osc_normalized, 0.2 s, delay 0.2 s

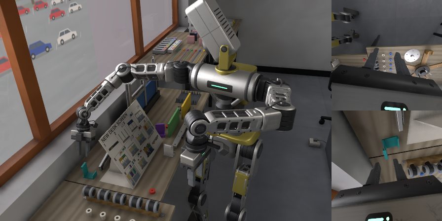R 452 -570 133, 32 11 -94, -32 95 0, 34. L 553 131 385, -1 -1 -100, 100 0 -1, 42. Base. Camera 1198 486 1055, -71 -50 -50, -56 83 -4

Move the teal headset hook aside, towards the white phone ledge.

[-0.001, 0.001, -0.002, 0.000, 0.000, 0.000, 0.38, 0.000, 0.000, 0.000, 0.000, 0.000, 0.000, 0.23, 0.000, 0.000, 0.000]
